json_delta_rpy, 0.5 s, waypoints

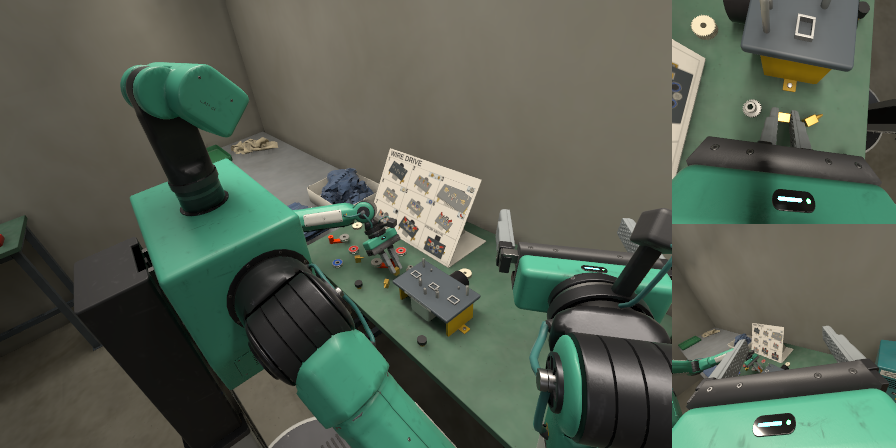R 353 -413 577, 78 63 -7, 62 -78 -8, 110. L 524 138 47, 2 -57 -82, -100 -1 -1, 17. Base. Camera -4 -575 851, 37 74 -56, 82 -54 -18

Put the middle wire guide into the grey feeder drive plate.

{"right": {"position": {"x": -0.2, "y": -0.3, "z": 0.0}, "rotation": {"roll": 0.0, "pitch": -0.1, "yaw": 0.0}}, "left": {"position": {"x": -2.1, "y": -40.4, "z": 87.0}, "rotation": {"roll": -0.3, "pitch": 0.0, "yaw": 21.4}, "grip": 0.08}, "base": {"forward": 0.0, "left": 0.1, "turn_left": 0.0}}
